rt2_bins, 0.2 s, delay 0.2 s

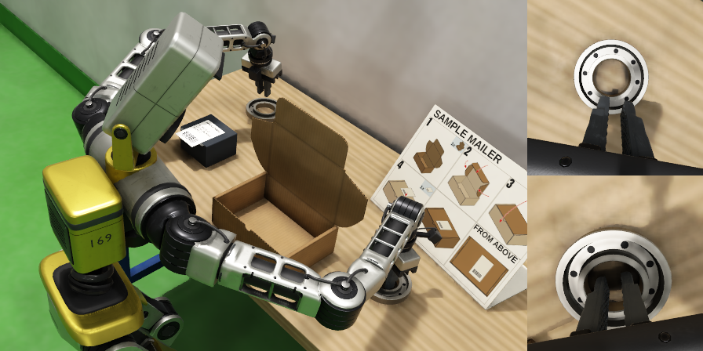R 505 -339 18, -1 0 -100, -14 -99 0, 16. L 618 371 98, 24 10 -97, 39 -92 0, 15. Base. Camera -354 -989 1125, 46 63 -63, 84 -54 8

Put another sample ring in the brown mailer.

0 128 129 127 128 128 128 156 128 128 128 128 128 128 220 128 128 128
